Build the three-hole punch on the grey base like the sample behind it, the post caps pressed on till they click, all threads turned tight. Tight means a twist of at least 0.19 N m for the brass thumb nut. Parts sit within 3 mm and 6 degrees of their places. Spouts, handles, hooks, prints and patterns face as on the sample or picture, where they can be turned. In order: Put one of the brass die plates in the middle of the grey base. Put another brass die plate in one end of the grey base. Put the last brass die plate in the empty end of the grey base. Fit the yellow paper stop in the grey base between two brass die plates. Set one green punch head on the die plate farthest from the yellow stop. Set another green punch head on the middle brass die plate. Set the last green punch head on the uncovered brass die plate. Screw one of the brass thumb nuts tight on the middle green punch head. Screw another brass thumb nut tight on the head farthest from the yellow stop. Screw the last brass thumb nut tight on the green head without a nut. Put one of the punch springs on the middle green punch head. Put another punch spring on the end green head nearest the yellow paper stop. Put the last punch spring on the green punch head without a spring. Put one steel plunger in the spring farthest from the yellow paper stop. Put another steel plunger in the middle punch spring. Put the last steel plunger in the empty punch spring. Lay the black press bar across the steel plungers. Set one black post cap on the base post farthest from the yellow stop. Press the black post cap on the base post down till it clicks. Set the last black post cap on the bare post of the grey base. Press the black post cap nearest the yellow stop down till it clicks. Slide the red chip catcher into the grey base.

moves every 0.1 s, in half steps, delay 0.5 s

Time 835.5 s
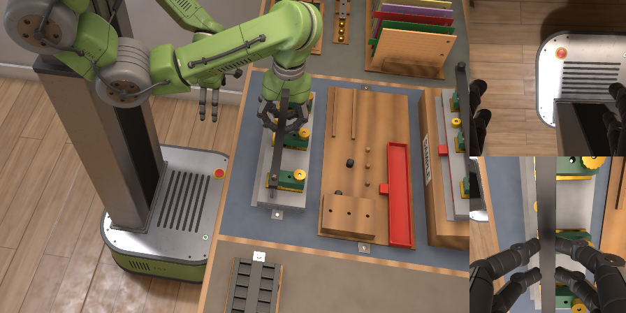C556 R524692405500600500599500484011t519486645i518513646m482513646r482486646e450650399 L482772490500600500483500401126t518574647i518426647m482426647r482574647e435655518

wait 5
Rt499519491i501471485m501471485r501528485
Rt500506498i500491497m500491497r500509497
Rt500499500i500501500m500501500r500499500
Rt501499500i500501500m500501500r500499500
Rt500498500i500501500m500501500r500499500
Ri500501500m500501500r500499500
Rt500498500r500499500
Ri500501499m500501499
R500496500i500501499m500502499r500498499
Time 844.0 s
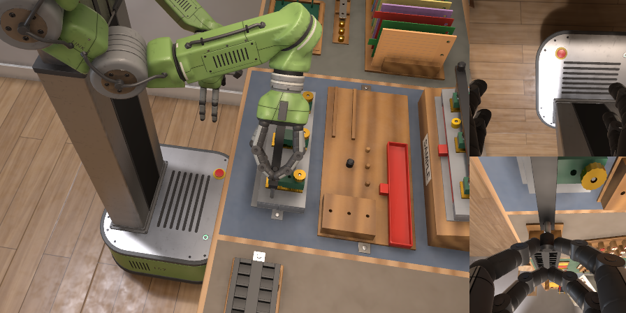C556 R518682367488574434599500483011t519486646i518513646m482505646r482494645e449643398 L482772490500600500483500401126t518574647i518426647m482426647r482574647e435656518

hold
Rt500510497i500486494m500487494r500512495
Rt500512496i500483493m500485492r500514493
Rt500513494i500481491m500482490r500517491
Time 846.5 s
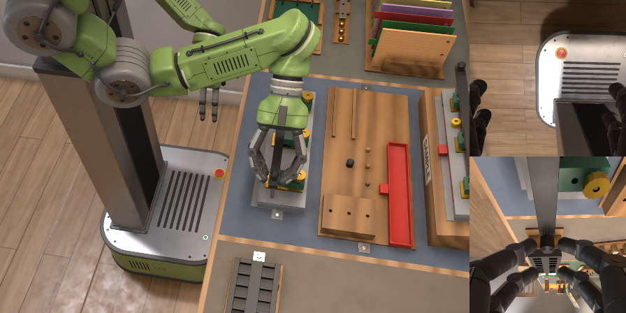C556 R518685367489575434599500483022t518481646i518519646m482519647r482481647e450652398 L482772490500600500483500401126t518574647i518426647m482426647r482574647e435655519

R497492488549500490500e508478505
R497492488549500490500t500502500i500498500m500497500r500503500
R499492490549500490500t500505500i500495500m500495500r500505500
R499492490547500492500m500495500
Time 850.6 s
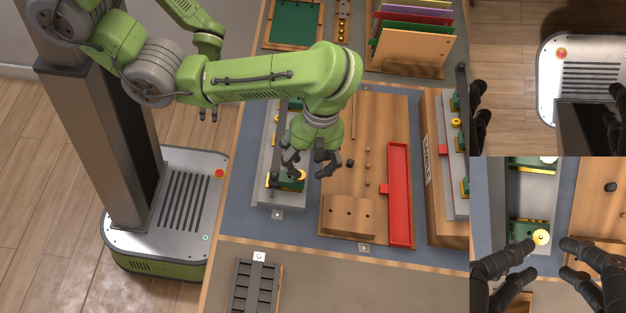C556 R539690376499600499600501500025t518479646i518520647m482520647r482480647e470649395 L482772490500600500483500401126t518574647i518426647m482426647r482574647e435656519

R534522517500492498500
R515514507
R502510502
hold
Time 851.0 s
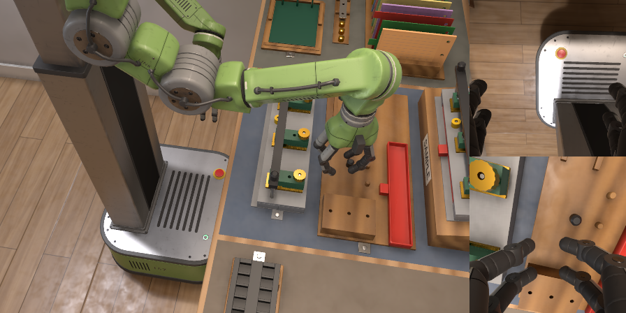C556 R557701385499600500599501513025t518479646i518521647m482520647r482480647e484651395 L482772490500600500483500401126t518574647i518426647m482426647r482574647e435656519

hold
hold
R498510498
R496518496502500500500
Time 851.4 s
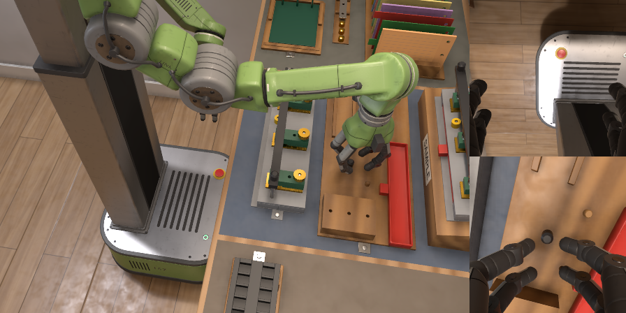C556 R563706388499600500598501518025t518479646i518521647m482520647r482480647e488651396 L482772490500600500483500401126t518574647i518426647m482426647r482574647e435656519

R496520496
R498518498
R500516500
R498514500
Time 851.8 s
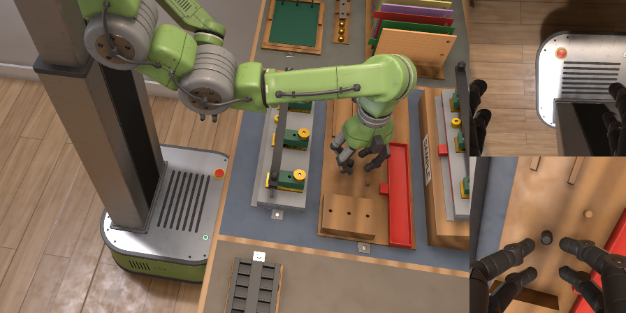C556 R564706388500600500598500518025t518479646i518521647m482520647r482480647e487652396 L482772490500600500483500401126t518574647i518426647m482426647r482574647e435656519

R498508500
hold
hold
hold
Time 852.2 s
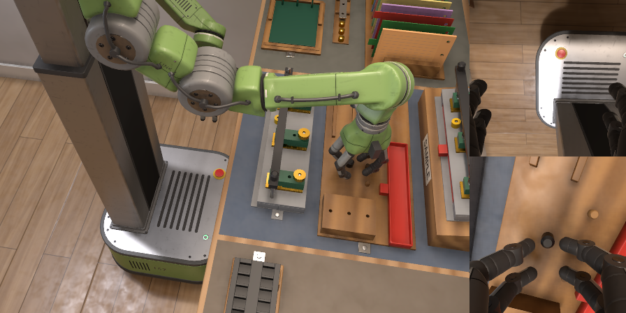C556 R563710387500600501598500518025t518479646i518521647m482520647r482480647e487653395 L482772490500600500483500401126t518574647i518426647m482426647r482574647e435656519

hold
Rt500502501i500497500m500496500r500503500
Rt500504501i500495500m500494500r500505500
Rt500505500i500495500r500505500
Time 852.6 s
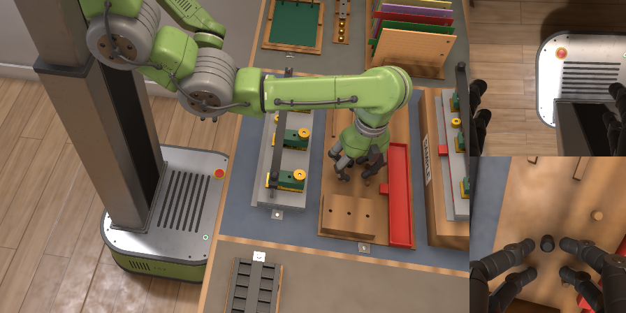C556 R563712387500600500598500518025t518479646i518521647m482520647r482480647e487653395 L482772490500600500483500401126t518574647i518426647m482426647r482574647e435656519

Rt500506500i500495500m500494500r500505500
Rt500506500i500495500m500494500r500505500
Rt500505500i500495500m500494500r500505500
Rt500500499i500499500m500494500r500506500
Ri500500499m500494499r500506500
Rm500494500r500506500
Ri500498499m500498499r500503499
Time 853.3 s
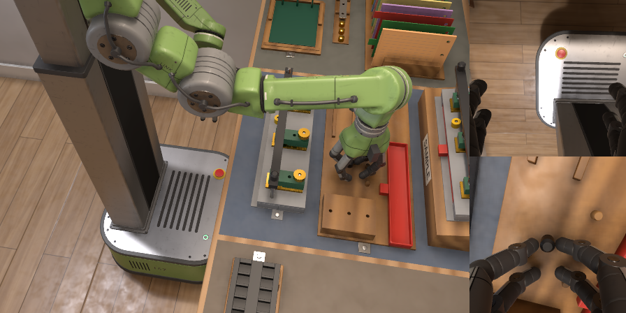C556 R563712387500600501598500518014t518485647i518515647m482514647r482485647e487653395 L482772490500600500483500401126t518574647i518426647m482426647r482574647e435656519

Rt500508497i500488496m500491495r500509495
Rt500515494i500478491m500481489r500518489
R498496500t500519492i500473487m500475485r500524486
R498486500
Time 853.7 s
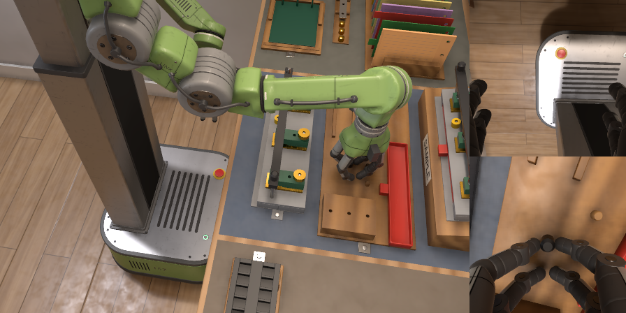C556 R563712387500600501598500518014t518485647i518515647m482507647r482491647e487653395 L482772490500600500483500401126t518574647i518426647m482426647r482574647e435656519

R496476504
R486468519
R473462538
R461456558
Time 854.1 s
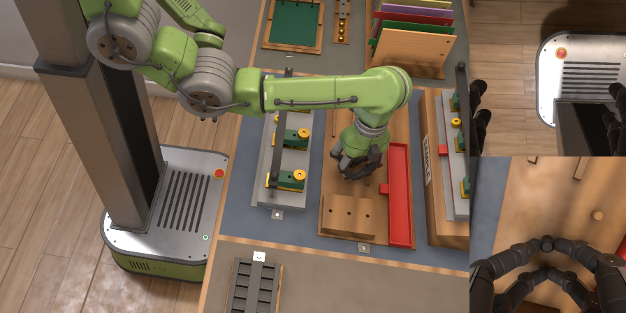C556 R563712387500600501598500518010t518487646i518513646m482505646r482494645e487653395 L482772490500600500483500401126t518574647i518426647m482426647r482574647e435656519

R452452570
R449452579500498500500
R447452581
R447454581
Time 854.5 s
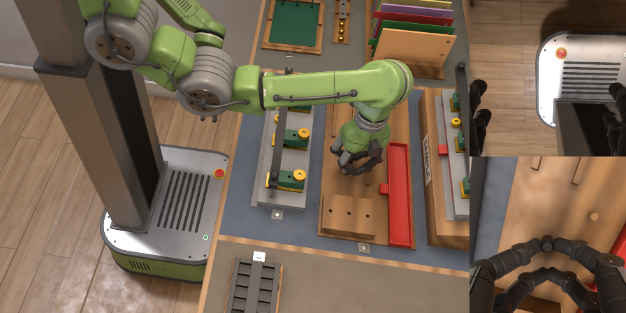C556 R561707390500600501598500518010t518487646i518513646m482504645r482494645e484653397 L482772490500600500483500401126t518574647i518426647m482426647r482574647e435656519

R445456583
R445458583
R447460583e471468509 Le500498500
R449464579e472460506 Le500496500
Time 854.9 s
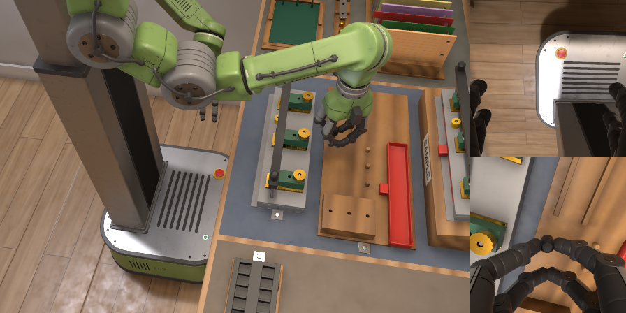C556 R552697404501600500598499518010t518487646i518513646m482504645r482494645e475652401 L482772490500600500483500401126t518574647i518426647m482426647r482574647e435656519

R452470570500500502500e478464506
R464482553e484476503 Le506496497
R477494534e490484501 Le502500500
R487504517e494498501
